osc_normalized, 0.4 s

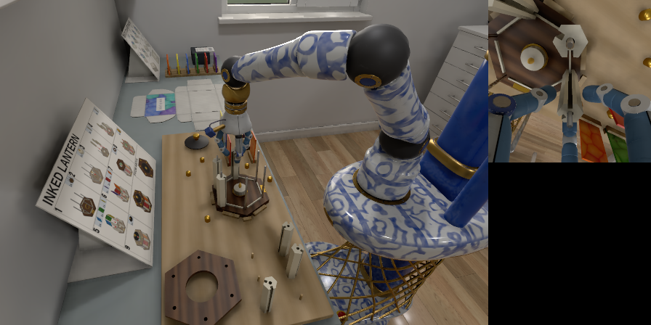R 468 -156 132, 0 0 -100, 4 -100 0, 35, tips 0 -26 146, 22 13 146, -22 13 146. Base. Camera 584 487 639, -17 -75 -64, -98 19 3

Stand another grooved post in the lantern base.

[-0.013, 0.052, 0.269, -0.001, -0.001, -0.007, 0.49, 0.000, 0.000, 0.000, 0.000, 0.000, 0.000, 0.000, 0.000, 0.000, 0.000, 0.000, 0.000]
